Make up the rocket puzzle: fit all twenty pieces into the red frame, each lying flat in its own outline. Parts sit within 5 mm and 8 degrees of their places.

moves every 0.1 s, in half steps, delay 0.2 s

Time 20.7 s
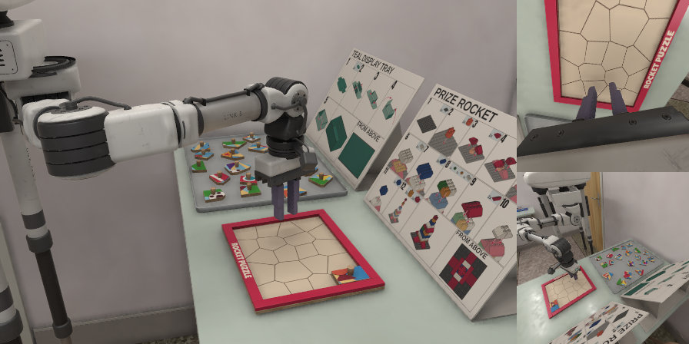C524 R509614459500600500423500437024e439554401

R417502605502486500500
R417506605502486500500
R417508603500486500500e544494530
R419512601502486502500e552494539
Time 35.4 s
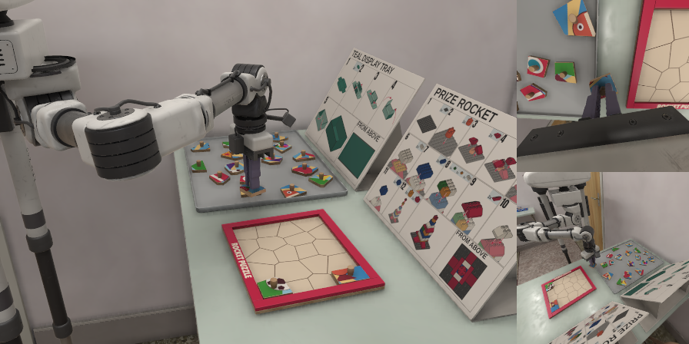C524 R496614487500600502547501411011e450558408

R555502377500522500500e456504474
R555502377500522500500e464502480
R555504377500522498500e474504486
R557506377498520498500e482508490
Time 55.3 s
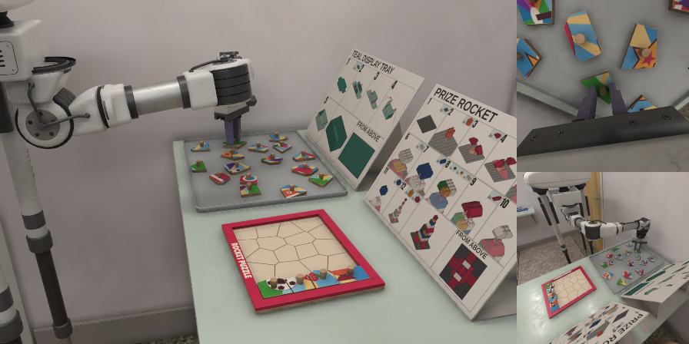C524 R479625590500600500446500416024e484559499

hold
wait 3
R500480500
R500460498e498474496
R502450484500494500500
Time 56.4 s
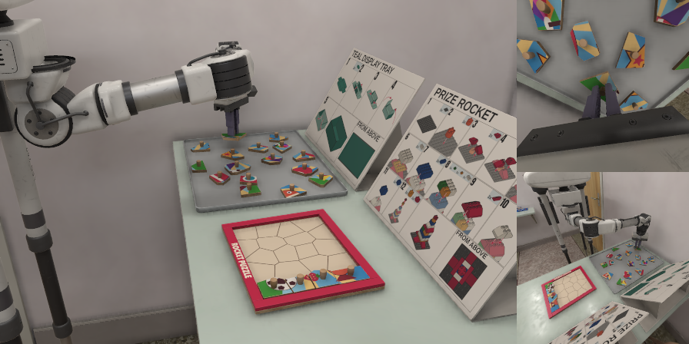C524 R479617587500600500449500414011e484554496

R517492374498460500500e501494376
R517498366498456502500e493500366
R518500364500456502500e484502364
R517500366500456502500
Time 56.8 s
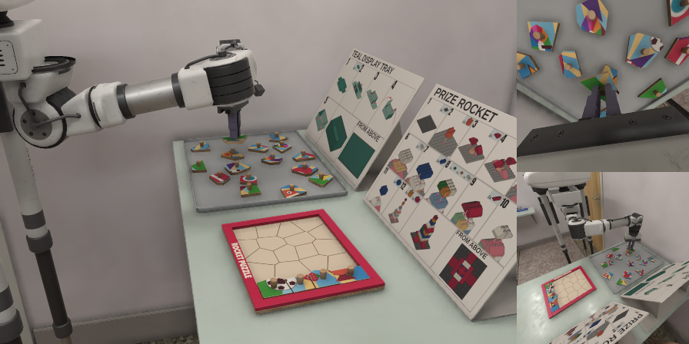C524 R482614567501600500470501405011e485552476

R519500366498456500500
R520502364498456500500e455514375
R518500364498456500500e443510373
R518500364500456500500e433512379
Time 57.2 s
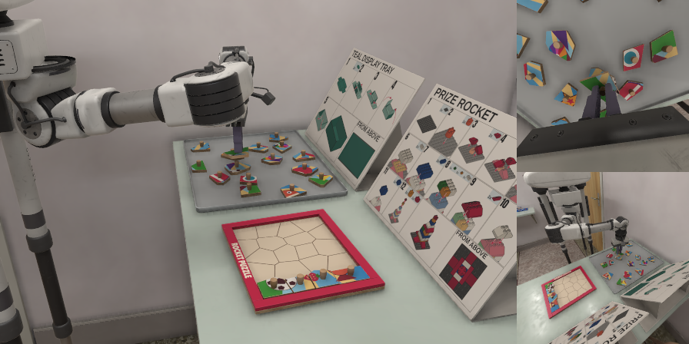C524 R485614540500600501500501400011e480554449

R517500366498456500500e427514387
R519500366498456500500e421514397
R517500366498456500500e415516405
R519500366500456500500e409520411
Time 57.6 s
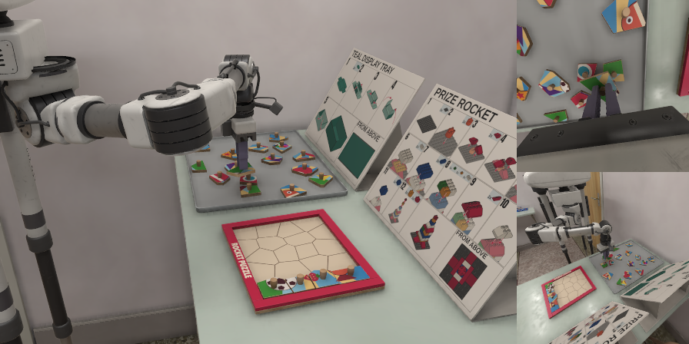C524 R489614513500600501530501405011e467556424

R517500366500456500500e407516423
R517500366498456500500e407516431
R517500366498456500500e411516443
R519502366498456500500e417516453
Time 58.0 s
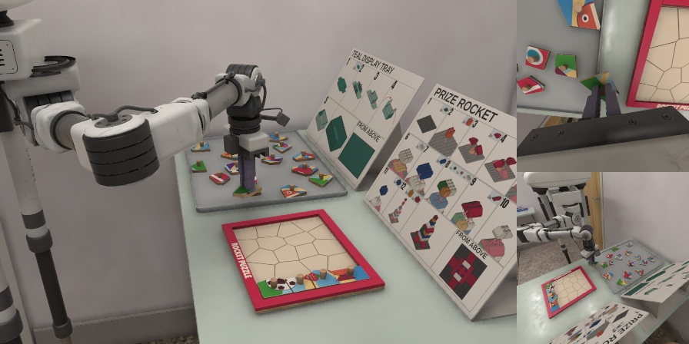C524 R492614486500600502557501418011e449560406

R518506364498456500500e416514459
R517508366500456500500e426514469
R517510368500456500500e430516473
R515510382500460500500e446514481
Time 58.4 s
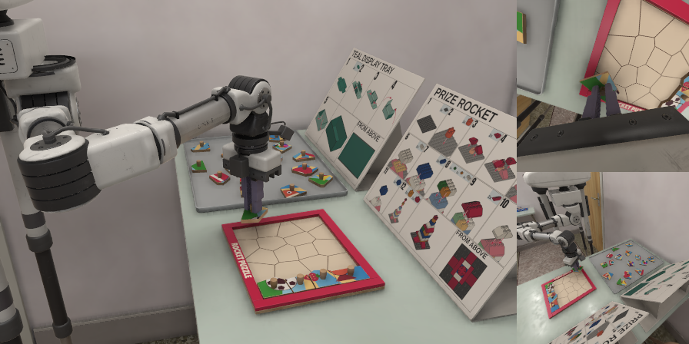C524 R496614460500600501579500438011e431563396

R513512400498466500500e460508488
R511510426498474500500
R507506448498482500500
R504502474
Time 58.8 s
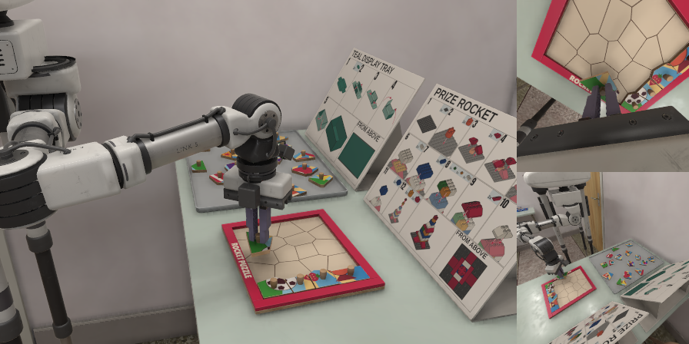C524 R499616436500600502592501462011e419566392

hold
hold
hold
hold
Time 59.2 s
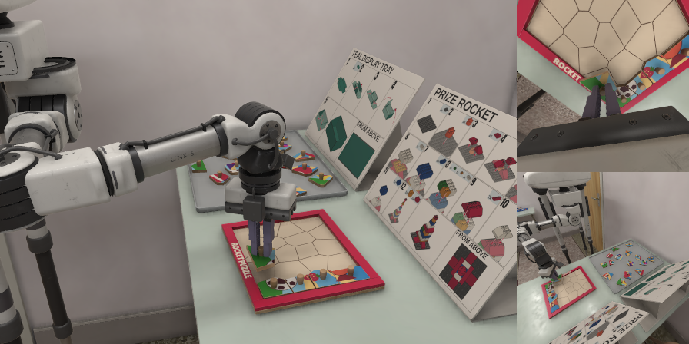C524 R500617429500600501595501469011e417567391

R498508502
R498516502500498500500
R498522502
R500524500
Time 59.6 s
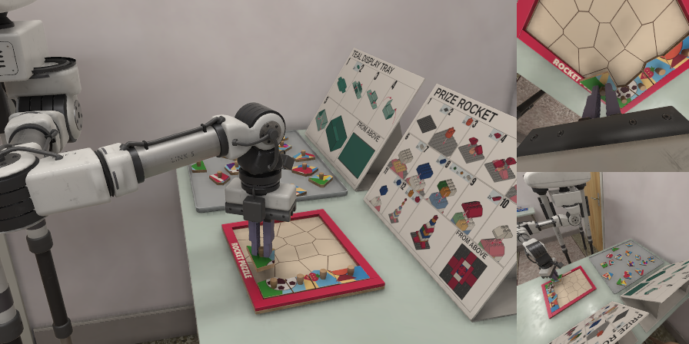C524 R499618429500600501595500469011e417567391

R500524500
R500520500
R498514498
R498510496
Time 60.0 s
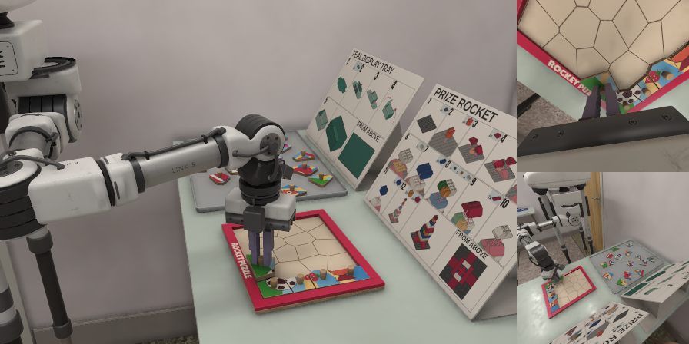C524 R499623429500600501595501470011e417570391

R498506496
hold
hold
R500502500500500500513
hold
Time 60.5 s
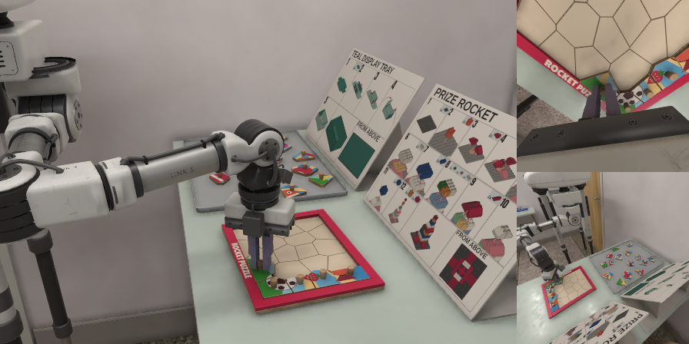C524 R499624429500600501595500470011e416571391

hold
hold
R500500500
hold
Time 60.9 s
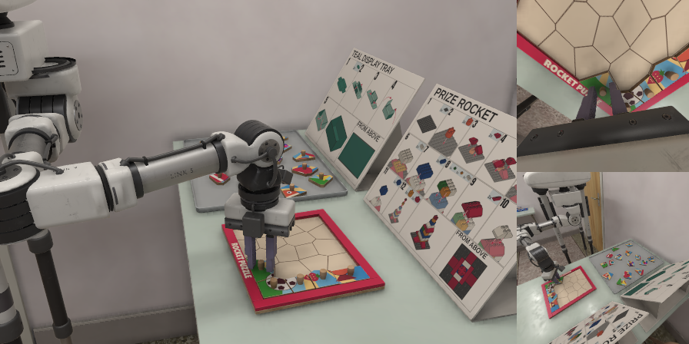C524 R499624429500600501595500470024e416571391

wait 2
R500480500
R500462502
R498454516500502500500e506472500
R496462532500504500500
R491472558500506500500
R489482580500508500500
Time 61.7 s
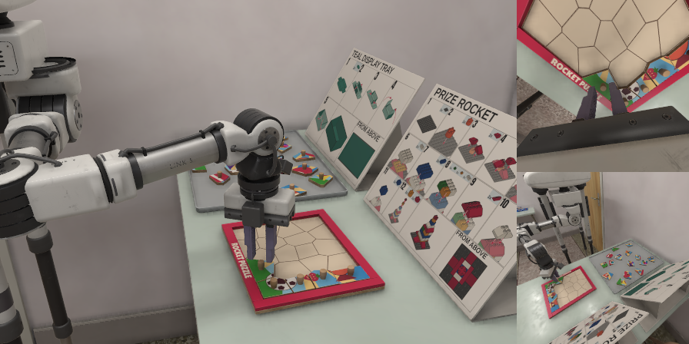C524 R499619430500600501595500469024e417568391

R487488606500510500500e546488515
R483494622500512500500e558482521
R481498632500512500500e568484527
R483498632500512500500e578492533
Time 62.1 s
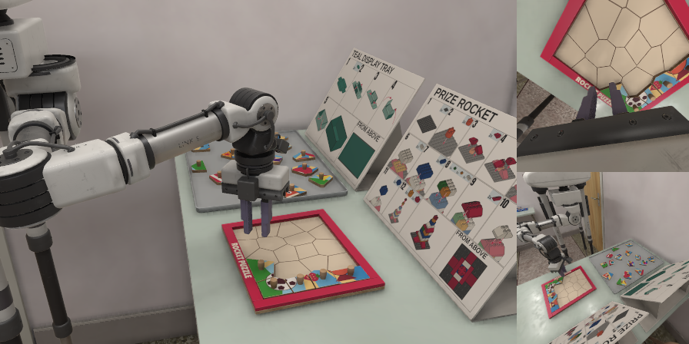C524 R497614445500600501593500464024e423566393

R483500632502512500500e584494541
R483500630502512500500e587486551
R481502630502514500500e589488559
R483500630500514500500e593486569
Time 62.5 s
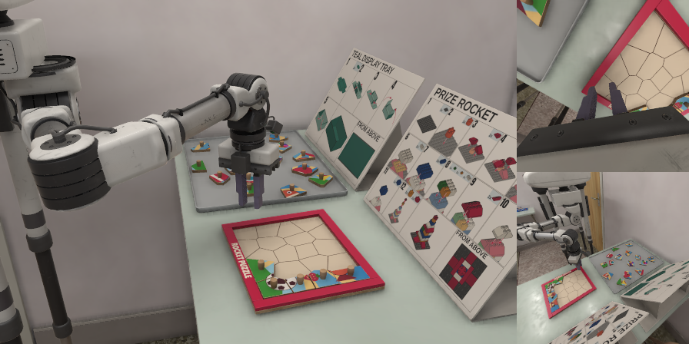C524 R494614471500600500590500457024e438563399

R481498632500512500500e593486577
R481502632500512500500e591488587
R483502632502512500500e585492593
R483504630502514500500e579494601
